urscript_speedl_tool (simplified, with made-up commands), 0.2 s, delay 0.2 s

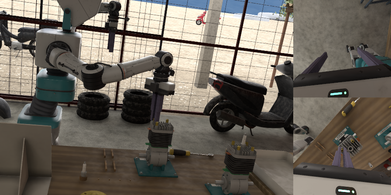R 94 413 1319, 0 100 0, 74 0 -67, 9. L -199 222 2014, 0 100 0, 18 0 -98, 128. Base. Camera 638, 3 24 97, 99 -14 0

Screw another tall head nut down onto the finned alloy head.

right: speedl(in_tool([0.000, 0.000, 0.000, 0.00, 0.00, 0.00]), a=5)
right: rq_move(211)
left: speedl(in_tool([0.000, 0.000, 0.000, 0.00, 0.00, 0.00]), a=5)
left: rq_move(0)
set_base([0.000, 0.000, 0.00])
